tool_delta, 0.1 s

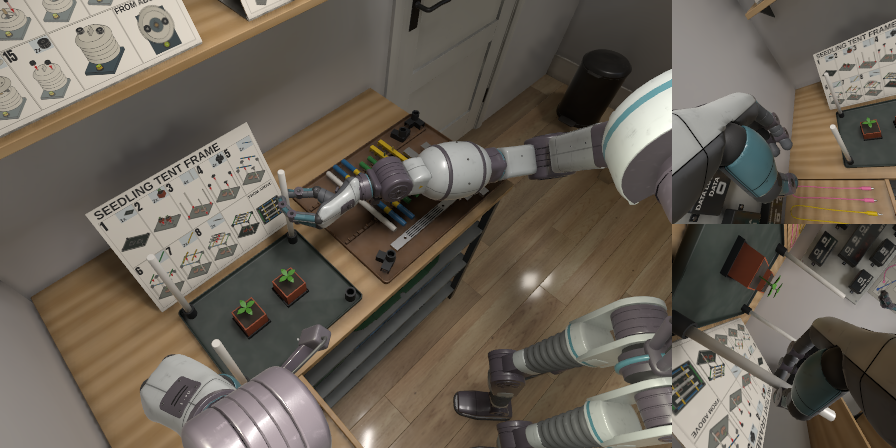R -124 813 632, -94 2 33, -33 3 -94, 9, tips 21 43 152, 32 73 154, 8 72 154. L -159 568 113, 0 100 0, 92 0 -40, 36, tips 21 -30 153, 34 -86 155, 9 -86 154. Base. Camera 1003, -1 82 57, 100 1 0

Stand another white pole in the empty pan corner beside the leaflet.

R500500500500500500491t501504499i500499499m500498499 L500500500500500500499t500500500i500500499m500500500 B500500500
